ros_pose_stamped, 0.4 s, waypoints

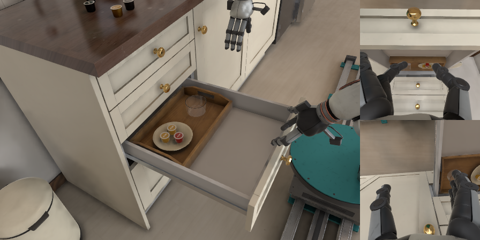R 483 38 261, 0 0 -100, 0 100 0, 126, tips 0 -75 145, 23 74 147, 0 74 147, -23 74 147. L 213 356 153, 62 0 -78, 5 100 4, 53, tips 0 36 145, 23 -102 130, 0 -35 146, -23 -100 131. Camera 114 961 758, 45 -58 -68, -84 -54 -10
right_pose: {position: {x: 0.4826, y: 0.0383, z: 0.2611}, orientation: {x: 0.000, y: -1.000, z: 0.000, w: 0.000}}
right_gripper: {position: 0.1261}
right_thumb: {thumb_x: 0.0000, thumb_y: -0.0753, thumb_z: 0.1451}
right_index: {index_x: 0.0230, index_y: 0.0736, index_z: 0.1467}
right_middle: {middle_x: 0.0000, middle_y: 0.0736, middle_z: 0.1467}
right_ring: {ring_x: -0.0230, ring_y: 0.0736, ring_z: 0.1467}
left_pose: {position: {x: 0.2129, y: 0.3561, z: 0.1531}, orientation: {x: 0.033, y: 0.944, z: 0.012, w: 0.329}}
left_gripper: {position: 0.0531}
left_thumb: {thumb_x: 0.0000, thumb_y: 0.0361, thumb_z: 0.1447}
left_index: {index_x: 0.0230, index_y: -0.1021, index_z: 0.1296}
left_middle: {middle_x: 0.0000, middle_y: -0.0346, middle_z: 0.1464}
left_ring: {ring_x: -0.0230, ring_y: -0.1003, ring_z: 0.1313}

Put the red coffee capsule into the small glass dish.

right_pose: {position: {x: 0.4825, y: 0.0384, z: 0.2613}, orientation: {x: 0.000, y: -1.000, z: 0.000, w: 0.000}}
left_pose: {position: {x: 0.3528, y: 0.3822, z: 0.1315}, orientation: {x: 0.024, y: 0.957, z: 0.006, w: 0.290}}
left_gripper: {position: 0.0530}
left_thumb: {thumb_x: 0.0000, thumb_y: 0.0358, thumb_z: 0.1444}
left_index: {index_x: 0.0230, index_y: -0.1024, index_z: 0.1293}
left_middle: {middle_x: 0.0000, middle_y: -0.0348, middle_z: 0.1466}
left_ring: {ring_x: -0.0230, ring_y: -0.1035, ring_z: 0.1281}
